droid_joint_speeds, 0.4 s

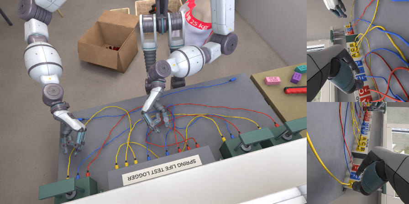R joints 12 62 -23 99 -60 6 46, 664 -455 84, 84 -22 -50, 29 96 6, 9, tips 21 37 153, 24 80 155, 9 53 90. L joints 25 16 -55 111 -36 -59 -11, 588 -64 86, 76 42 -49, -51 86 -4, 9, tips 21 -37 153, 23 -80 155, 9 -54 92. Torso joints 530. Camera 966 -83 828, -57 -1 -82, 6 100 -6

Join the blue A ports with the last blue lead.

[0.31, 0.38, -0.86, 0.46, 0.77, -1.35, -0.27, 0.92, 0.000, 0.000, 0.000, 0.000, 0.000, 0.000, -0.002, 0.003, 0.006, -0.40, -0.02, 0.16, 0.25, -0.62, -0.60, 0.32, 0.92, 0.000, 0.000, 0.000, 0.000, 0.000, 0.000, 0.000, 0.000, 0.000, -0.002]
